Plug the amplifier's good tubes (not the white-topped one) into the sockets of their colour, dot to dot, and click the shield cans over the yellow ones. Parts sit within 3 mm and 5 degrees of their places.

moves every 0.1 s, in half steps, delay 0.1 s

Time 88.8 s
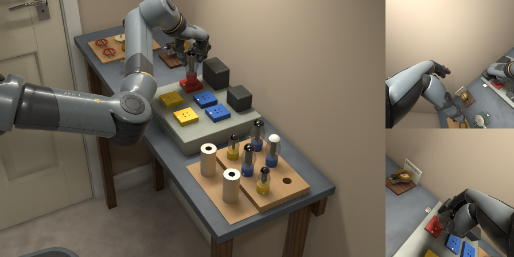C539 R499693561502600502582497557028t516525623i526570625m506569625r486543556e465666458 L469625592500600500407499463096t517513622i529394623m506393625r482393621e371614612

R500510500500506500500
R500518500
R500526500500502500500
R500534498
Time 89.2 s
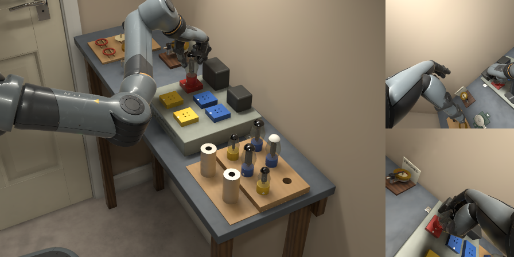C539 R499695561503600503583496555028t516525623i526570625m506569625r486543556e464667458 L469625592500600500407499463096t517513622i529394623m506393625r482393621e371614612

R500542498
R500542500
hold
R502530500
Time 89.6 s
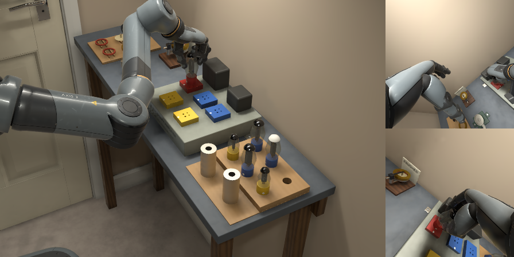C539 R499695561504600504584494555028t516525623i526570625m506570624r486543556e464667458 L468625591500600500407500463096t517513622i529394623m506393625r482393621e371614612

R502518500
R502506500
R502496500
R502494500
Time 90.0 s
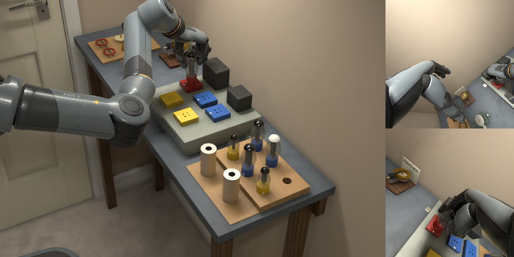C539 R499695561503600502584496555028t516525623i526570625m506570624r486543556e464667458 L469625592500600500407500463096t517513622i529394623m506393625r482393621e371614612

R500492500
R500492500
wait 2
R500496500
R498500500t504530490i499485496m500485495
Rt501511498i500495499m500495499
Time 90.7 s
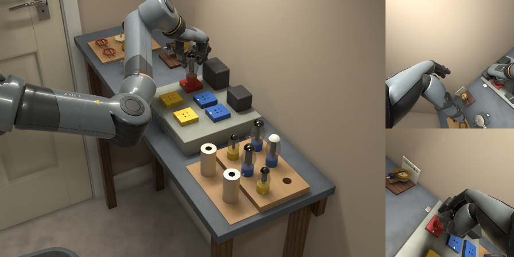C539 R499695561503600502584497555028t516525623i526570625m506569624r486543556e464667458 L469625592500600500407499463096t517513622i529394623m506393625r482393621e371614612

Rt500499500i500501500m500501500
Rt500499500i500501500
Rt500499500i500502500m500502500
Rt500499500i500502500m500502500
